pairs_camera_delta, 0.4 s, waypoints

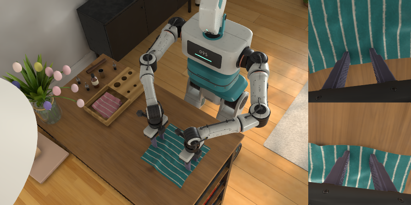R 21 196 1595, 9 60 80, 63 -65 42, 46. L 179 292 1505, 9 59 80, 63 -65 41, 46. Base. Camera 2344, -9 -60 -80

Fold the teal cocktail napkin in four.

R: position x=-2 y=+2 z=+5 rotation rx=+0.1 ry=+0.1 rz=-0.1 grip=-13 | L: position x=-2 y=+2 z=+5 grip=-13 | base forward=+0 left=+0 turn_left=+0.0
